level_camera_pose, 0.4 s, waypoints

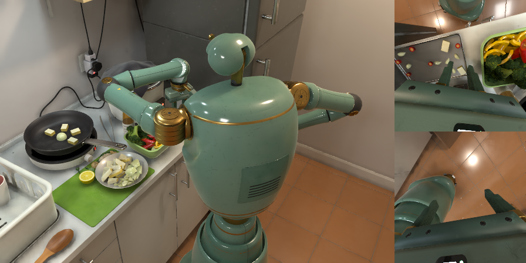R 391 1158 1252, 0 100 0, 91 0 41, 110. L -64 885 1272, -1 100 -1, -87 -1 -50, 33. Base. Camera 1869, 1 61 79, 100 -1 0
R598790563500600500591500541110 L484721568499600499413499450033 B500500500

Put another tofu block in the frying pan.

L497738572500600500410500457033
